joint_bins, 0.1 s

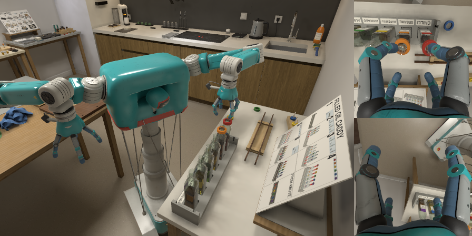R joints 76 100 -52 122 115 -99 -46, 332 -392 1140, 0 1 -100, 0 100 1, 126, tips 0 -73 123, 72 0 123, 0 72 123, -72 0 123. L joints 94 66 -68 115 -71 95 -123, 393 217 1117, 0 1 -100, -97 22 0, 70, tips 0 42 123, 41 0 123, 0 -42 123, -42 0 123. Torso joints 472. Base. Camera 974 -358 1627, -72 40 -57, 50 87 -2

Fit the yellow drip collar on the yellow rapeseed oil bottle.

128 128 128 128 128 128 128 255 128 128 128 128 128 128 128 128 128 128 128 128 125 143 131 138 133 130 130 145 128 128 128 128 128 128 128 128 128 128 128 128 128 128 128 128
